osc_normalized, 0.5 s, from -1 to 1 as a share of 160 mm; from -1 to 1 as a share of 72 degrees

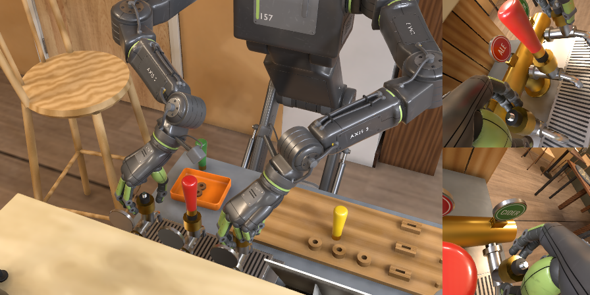R 627 -107 154, 0 -1 -100, 75 -66 1, 41, tips 15 19 124, 24 75 125, 5 76 125, -10 42 58, -22 41 53. L 627 113 152, -1 0 -100, -76 65 1, 42, tips 15 -18 125, 24 -75 125, 5 -74 126, -10 -42 58, -22 -41 52. Base. Camera 1284 384 985, -69 -33 -65, -42 91 -2

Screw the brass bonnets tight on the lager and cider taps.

[0.001, -0.009, 0.001, 0.006, 0.005, 0.598, 0.16, -0.001, 0.008, 0.000, -0.006, -0.008, 0.003, 0.000, -0.016, 0.000, 0.001, -0.005, 0.035, -0.003, -0.004, 0.018, -0.007, -0.010, 0.003, 0.003, 0.003, 0.596, 0.15, 0.001, -0.011, -0.001, 0.000, 0.016, 0.000, 0.000, 0.000, 0.000, -0.004, -0.007, 0.018, -0.002, 0.005, 0.023, 0.000, 0.000, 0.000]
